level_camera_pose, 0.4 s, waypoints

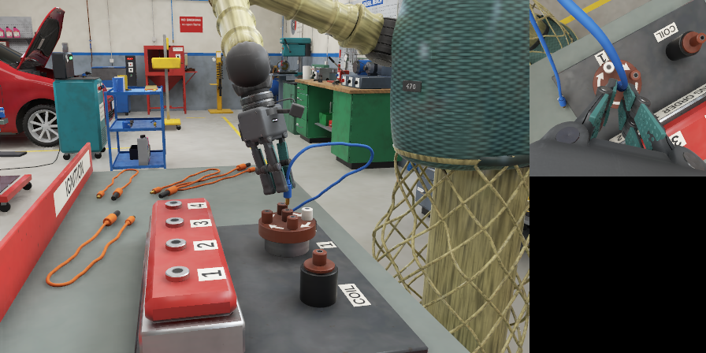R 27 241 871, 25 95 -16, -55 1 -83, 14. Base. Camera 384, 0 25 97, 100 0 0
R507560468525595484445501417014 B500500500

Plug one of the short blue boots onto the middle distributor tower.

R507564468525595484445501417000
